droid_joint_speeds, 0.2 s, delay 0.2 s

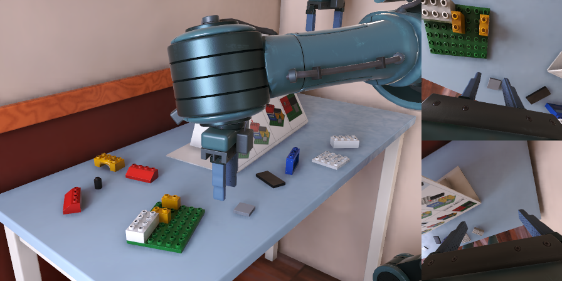R joints 100 38 -82 76 -85 105 -141, 539 -238 246, -1 1 -100, 0 -100 -1, 110. L joints 94 85 -110 131 80 -78 74, 311 334 52, 1 0 -100, 45 -89 0, 45. Torso joints 294. Base. Camera -191 785 414, 71 -59 -37, -64 -77 0

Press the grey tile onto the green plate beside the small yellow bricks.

[0.00, 0.00, 0.00, 0.00, 0.00, 0.00, 0.00, 0.00, -0.05, -0.04, -0.02, 0.12, -0.12, 0.01, 0.16, 0.59, 0.000, 0.000, 0.000, 0.00]
